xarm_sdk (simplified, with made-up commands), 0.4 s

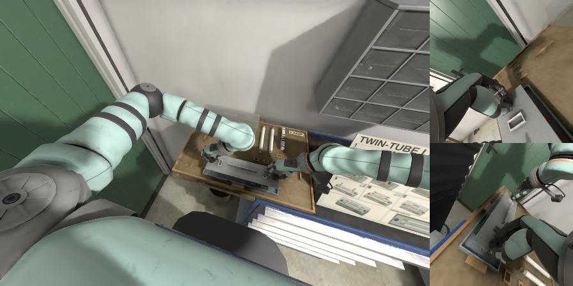R 365 -126 1048, 0 0 -100, 11 99 0, 16, tips 12 24 104, 20 53 106, 5 52 105. L 362 132 1049, -1 0 -100, 11 -99 0, 17, tips 12 -25 104, 20 -54 105, 5 -55 105. Base. Head 18 52. Camera 69 23 1562, 58 19 -79, 31 -95 0
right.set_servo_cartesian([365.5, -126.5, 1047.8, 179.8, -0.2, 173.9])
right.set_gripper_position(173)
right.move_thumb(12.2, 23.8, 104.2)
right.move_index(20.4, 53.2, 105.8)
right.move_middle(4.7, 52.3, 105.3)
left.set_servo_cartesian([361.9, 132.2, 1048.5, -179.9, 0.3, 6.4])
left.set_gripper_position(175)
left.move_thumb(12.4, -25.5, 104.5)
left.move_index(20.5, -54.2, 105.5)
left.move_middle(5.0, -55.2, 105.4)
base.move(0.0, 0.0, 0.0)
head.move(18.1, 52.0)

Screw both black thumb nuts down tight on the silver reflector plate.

right.set_servo_cartesian([364.2, -127.8, 1047.2, 180.0, -0.1, 177.9])
right.set_gripper_position(223)
right.move_thumb(11.9, 21.1, 104.5)
right.move_index(20.4, 56.1, 106.0)
right.move_middle(4.7, 55.4, 105.6)
left.set_servo_cartesian([360.0, 132.5, 1049.6, -179.8, -0.1, 10.4])
left.set_gripper_position(227)
left.move_thumb(12.6, -22.8, 104.7)
left.move_index(20.7, -57.5, 105.7)
left.move_middle(4.9, -58.2, 105.7)
base.move(0.0, 0.2, 0.0)
head.move(18.0, 52.0)
